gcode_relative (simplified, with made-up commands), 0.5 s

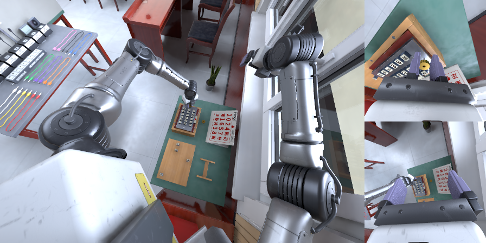R 633 205 517, 35 45 -82, 57 -80 -19, 94. L 474 393 113, 0 -1 -100, 99 -11 0, 24. Base. Head 57 68. Camera 191 48 875, 20 31 -93, 84 -54 0

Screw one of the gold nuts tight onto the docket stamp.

T2 G91 G1 X1.0 Y-0.4 Z-4.2 A0.3 B0.1 C0.0 S9.9
